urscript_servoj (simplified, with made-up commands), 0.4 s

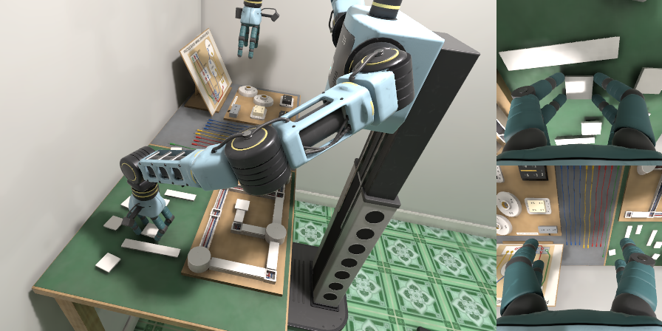R joints -17 128 26 121 -56 75 131, 390 -264 361, 0 0 -100, 0 100 0, 112, tips 19 -66 131, 19 66 131, -19 66 131, -19 -66 131. L joints 62 41 -89 62 -102 65 17, 533 309 20, 0 0 -100, 99 -12 0, 40, tips 19 28 131, 19 -28 131, -19 -28 131, -19 28 131. Torso joints 812. Base. Camera 261 776 658, 6 -79 -62, -98 -15 10
right: servoj([-0.3016, 2.2382, 0.4532, 2.1151, -0.9819, 1.3130, 2.2926])
right: rq_move(0)
right: set_thumb([0.019, -0.066, 0.131])
right: set_index([0.019, 0.066, 0.131])
right: set_middle([-0.019, 0.066, 0.131])
right: set_ring([-0.019, -0.066, 0.131])
left: servoj([1.0787, 0.7108, -1.5460, 1.0855, -1.7783, 1.1370, 0.2982])
left: rq_move(164)
left: set_thumb([0.019, 0.028, 0.131])
left: set_index([0.019, -0.028, 0.131])
left: set_middle([-0.019, -0.028, 0.131])
left: set_ring([-0.019, 0.028, 0.131])
set_torso([0.812])
set_base([0.000, 0.000, 0.0000])

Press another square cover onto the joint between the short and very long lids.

left: rq_move(209)
left: set_thumb([0.019, 0.016, 0.128])
left: set_index([0.019, -0.012, 0.127])
left: set_middle([-0.019, -0.012, 0.127])
left: set_ring([-0.019, 0.012, 0.127])
